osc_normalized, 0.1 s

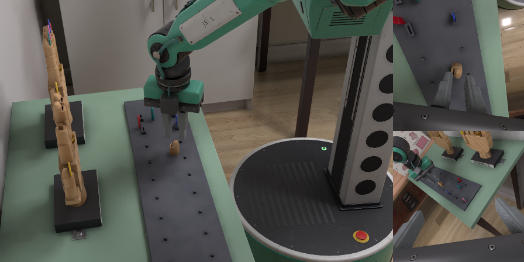R 457 8 261, 31 77 -55, 75 -56 -36, 110. L 474 391 57, 0 0 -100, -95 32 0, 20. Base. Camera 515 1314 787, -7 -78 -62, -100 9 0

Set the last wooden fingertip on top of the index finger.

[0.000, 0.000, 0.000, 0.000, 0.000, 0.000, -1.00, 0.001, 0.001, -0.034, 0.000, 0.000, 0.000, 0.64, 0.000, 0.000, 0.000]
